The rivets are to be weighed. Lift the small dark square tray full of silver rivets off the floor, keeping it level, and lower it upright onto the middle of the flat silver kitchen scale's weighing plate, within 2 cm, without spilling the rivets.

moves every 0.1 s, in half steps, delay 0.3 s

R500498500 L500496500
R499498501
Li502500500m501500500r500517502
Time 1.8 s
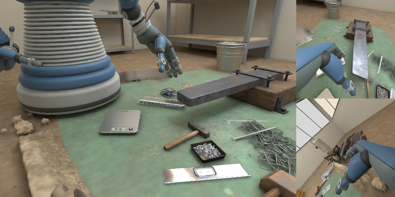C523 R365541431587524458456504411154t526483696i537667699m507668700r478668694e285433474 L524553463528583452448471420154t526517696i537333699m507332700r478331694e467402414

Li503500500m502500500r500566490
Li504500500m503500500r502593454
Lm503500500r504577417
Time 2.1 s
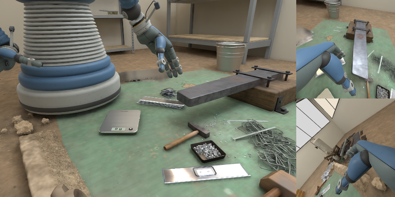C523 R365541431587525458456504411154t526483696i537667699m507668700r478668694e285433474 L524553463528583452448471420154t526517696i538333699m507332700r478336694e467402414

Lr504534428
hold
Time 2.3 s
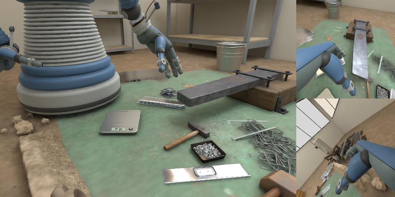C523 R365541431587525458456504411154t526483696i537667699m507668700r478668694e285433474 L524553463528583452448471420154t526517696i540333699m509332700r478381690e467402414

hold
Lr500500498
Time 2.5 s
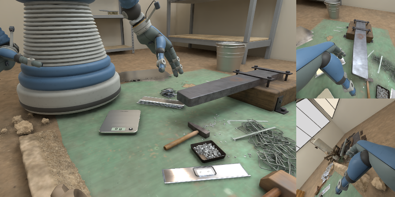C523 R365541431587525458456504411154t526483696i537667699m507668700r478668694e285433474 L524553463528583452448471420154t526517696i541333699m511332700r481436617e467402414

L495492487501506499500
L492488471503510497500
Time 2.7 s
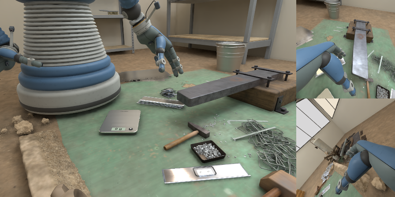C523 R365541431587525458456504411154t526483696i537667699m507668700r478668694e285433474 L524553463528583452448471420154t526518696i541333699m511332700r482436608e467402414

L486480441505520494500
L485476416507528493500e417478475
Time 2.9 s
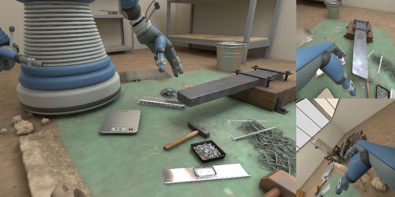C523 R365541431587525458456504411154t526483696i537667699m507668700r478668694e285433474 L524553463528583452448471420154t526518696i541333699m511332700r482436607e467402414

L483474389509536490500
L486478373511542488500
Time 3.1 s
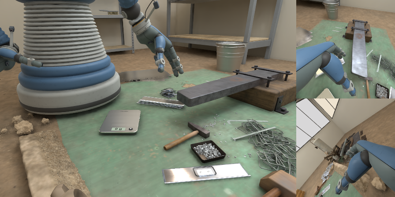C523 R365541431587525458456504411154t526483696i537667699m507668700r478668694e285433474 L523552461527583452445472421154t526518696i541333699m511332700r482436607e466401414

L491486359511546488500e388488489
L497496356511546488500
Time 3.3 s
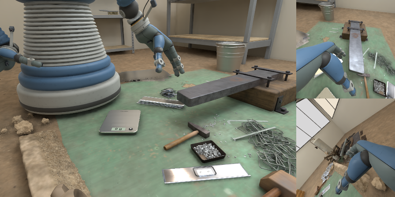C523 R365541431587525458456504411154t526483696i537667699m507668700r478668694e285433474 L522550452523584452437476426154t526518696i541333699m511332700r482436607e457399411

L505508355511548488500
L514518358511546485500
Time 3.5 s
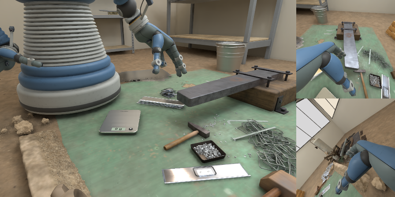C523 R365541431587525458456504411154t526483696i537667699m507668700r478668694e285433474 L521549442520585452428480434154t526518696i541333699m511332700r482436607e448397410

L526532363511548485500e439550531
L536544370509546487500e458566540
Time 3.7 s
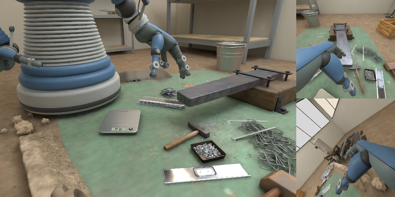C523 R365541431587525458456504411154t526483696i537667699m507668700r478668694e285433474 L521549433517586452421483441154t526518696i541333699m511332700r482436607e445396409

L546558379509546487500e484584550
L555570390511546488500e505596559
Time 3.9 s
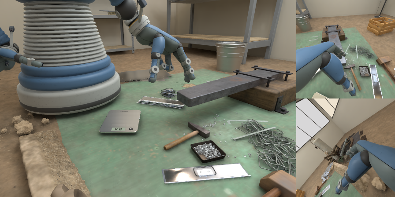C523 R365541431587525458456504411154t526483696i537667699m507668700r478668694e285433474 L522551422514588454414488451154t526518696i541333699m511332700r482436607e439397410

L566580405511548485500e528610572
L572586419509546487500e547618584
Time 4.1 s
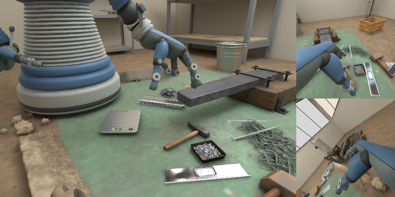C523 R365541431587525458455504411154t526483696i537667699m507668700r478668694e285433474 L524555411511589455408492462154t526518696i541333699m511332700r482436607e435402413

L575588439509542487500
L572584455507532490500
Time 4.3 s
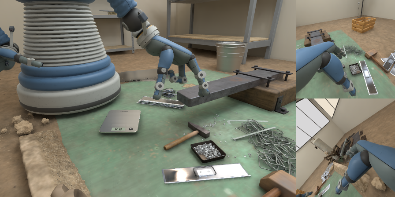C523 R365541431587525458455504411154t526483696i537667699m507668700r478668694e285433473 L528561402508590457404495474154t526518696i541333699m511332700r482436607e435408416

L561570472504522493500
L547554484
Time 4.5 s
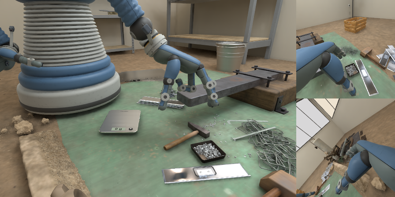C523 R365541431587525458455504411154t526483696i537667699m507668700r478668694e285433473 L534568396505591459401499486154t526518696i541333699m511332700r482436607e438416422

L528530496
L517512502
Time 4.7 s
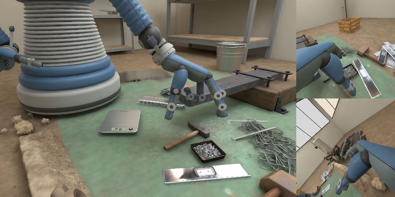C523 R365541431587525458455504411154t526483696i537667699m507668700r478668694e285433473 L539576392503592461400502496154t526518696i541333699m511332700r482436607e444425429

hold
hold
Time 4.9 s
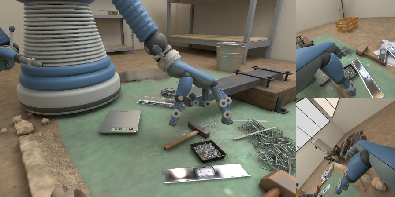C523 R365541431587525458455504411154t526483696i537667699m507668700r478668694e285433474 L543581390502592461400502499154t526518696i541333699m511332700r482436607e451433437

hold
hold
